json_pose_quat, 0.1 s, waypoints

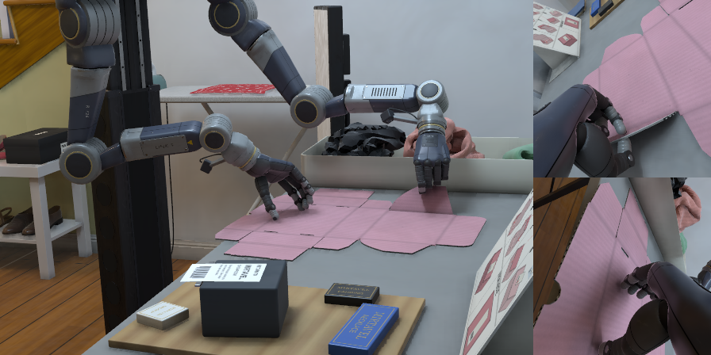R 364 72 779, 53 2 -85, -3 100 1, 78, tips 15 0 125, 20 93 126, 4 93 125, -13 94 122, -28 95 107. L 583 277 797, 3 -5 -100, -49 87 -6, 0, tips 17 -32 108, 20 -49 106, 6 -45 63, -10 -43 56, -22 -42 51. Base. Camera 1478 -1161 1225, -67 71 -22, 73 68 -4
{"right": {"position": [0.364, 0.072, 0.779], "rotation": [0.275, -0.014, 0.961, 0.008], "gripper": 0.078, "thumb": [0.015, 0.000, 0.125], "index": [0.020, 0.093, 0.126], "middle": [0.004, 0.093, 0.125], "ring": [-0.013, 0.094, 0.122], "little": [-0.028, 0.095, 0.107]}, "left": {"position": [0.583, 0.277, 0.797], "rotation": [0.009, -0.254, 0.967, -0.027], "gripper": 0.000, "thumb": [0.017, -0.032, 0.108], "index": [0.020, -0.049, 0.106], "middle": [0.006, -0.045, 0.063], "ring": [-0.010, -0.043, 0.056], "little": [-0.022, -0.042, 0.051]}, "base": [0.000, 0.000, 0.000]}

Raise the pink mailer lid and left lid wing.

{"right": {"position": [0.364, 0.071, 0.770], "rotation": [0.271, -0.014, 0.962, 0.004], "thumb": [0.015, 0.000, 0.124], "index": [0.021, 0.093, 0.125], "middle": [0.004, 0.091, 0.125], "ring": [-0.012, 0.094, 0.122]}, "left": {"position": [0.582, 0.277, 0.802], "rotation": [0.007, -0.257, 0.966, -0.027], "thumb": [0.019, -0.043, 0.100], "index": [0.023, -0.035, 0.097], "little": [-0.021, -0.040, 0.053]}}
